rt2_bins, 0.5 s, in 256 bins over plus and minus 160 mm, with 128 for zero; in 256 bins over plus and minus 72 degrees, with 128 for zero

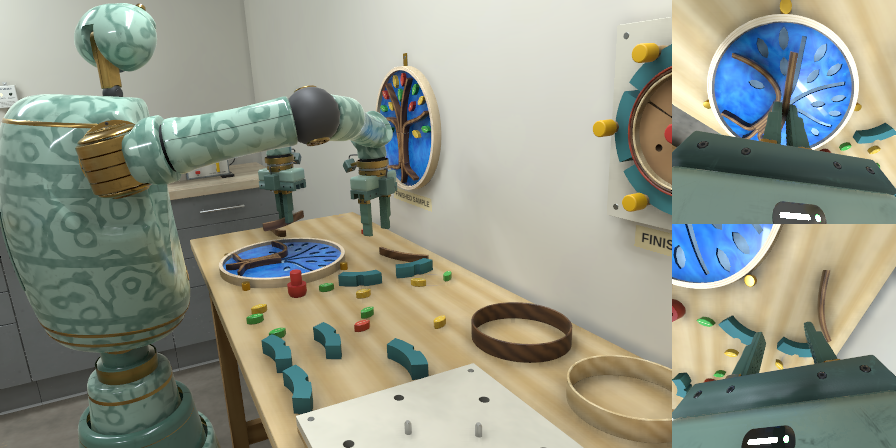R 566 -109 99, 0 -1 -100, 88 47 0, 55. L 409 74 108, 1 0 -100, 54 -84 1, 8. Base. Camera 97 -1134 416, 33 91 -26, 93 -36 -8

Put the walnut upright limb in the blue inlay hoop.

0 128 128 128 128 128 128 127 128 128 128 128 128 128 255 150 128 127
